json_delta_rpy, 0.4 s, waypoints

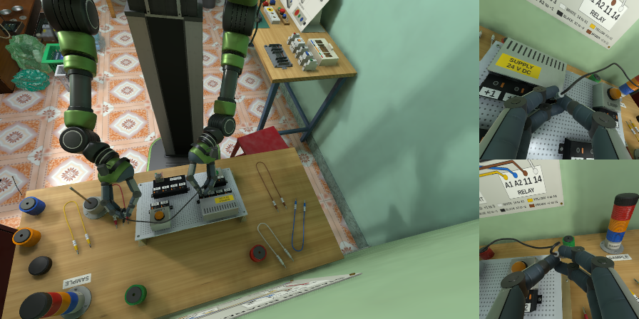R 527 -96 161, 91 24 -34, 23 -97 -6, 0, tips 0 -8 145, 12 7 146, -12 -1 143. L 452 113 119, 91 -3 -42, 14 -92 37, 0, tips 0 5 144, 12 -9 147, -12 2 142. Base. Camera 733 119 801, -49 16 -86, 9 99 13

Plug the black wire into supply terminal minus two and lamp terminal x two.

{"right": {"position": {"x": 0.3, "y": 0.2, "z": -0.2}, "thumb": {"thumb_x": 0.0, "thumb_y": 12.8, "thumb_z": -5.8}, "index": {"index_x": 0.0, "index_y": -19.1, "index_z": -10.0}, "middle": {"middle_x": 0.0, "middle_y": -4.8, "middle_z": -2.9}}, "left": {"position": {"x": 2.1, "y": 0.7, "z": -4.2}, "rotation": {"roll": 0.1, "pitch": 0.2, "yaw": 0.1}, "thumb": {"thumb_x": 0.0, "thumb_y": -24.1, "thumb_z": -14.3}, "index": {"index_x": 0.0, "index_y": 32.0, "index_z": -21.0}, "middle": {"middle_x": 0.0, "middle_y": 13.3, "middle_z": -7.9}}, "base": {"forward": 0.1, "left": 0.1, "turn_left": 0.0}}
